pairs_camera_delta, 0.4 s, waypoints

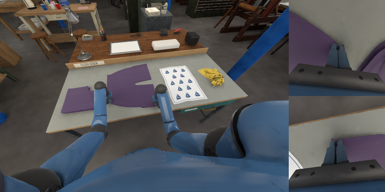R 109 71 843, -2 52 86, -98 16 -11, 7. L -313 48 870, -1 52 86, -98 16 -11, 6. Base. Head -11 55. Camera 1586, 0 -57 -82

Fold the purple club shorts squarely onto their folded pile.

R: position x=-10 y=-37 z=-35 rotation rx=+9.2 ry=-1.5 rz=+1.1 grip=+1 | L: position x=+5 y=-21 z=-22 rotation rx=+8.1 ry=-1.5 rz=+1.1 grip=-5 | base forward=+0 left=+0 turn_left=+0.0
